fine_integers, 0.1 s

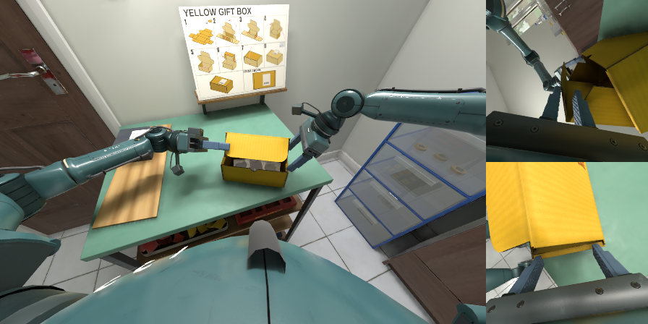R 486 -108 850, 2 44 -90, 100 -5 0, 85. L 450 89 906, -5 -100 0, 74 -4 -68, 22. Base. Head 6 47. Camera 106 8 1216, 68 7 -73, 10 -100 0
48585,-10779,84954,-20167,-19268,-4744,8517,44950,8900,90613,8075,17262,-17646,2190,0,0,0,997,8218

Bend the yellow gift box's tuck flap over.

48563,-10798,83588,-20263,-19418,-4551,8506,44793,11231,91742,8789,16684,-16963,5736,10,21,5,995,8217
